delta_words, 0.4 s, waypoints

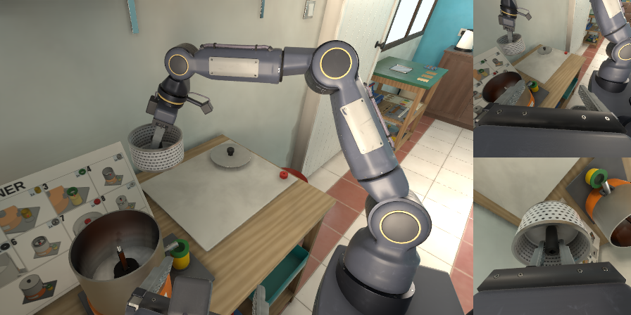R -189 386 587, -37 93 -3, 7 0 -100, 26. L -13 320 173, 12 47 88, 97 14 -21, 110. Base. Camera 689, 3 59 81, 100 -5 0

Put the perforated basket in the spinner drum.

R left 14 up 28 near 142 tipaway 0 close 9 L tipaway 0 B500500500
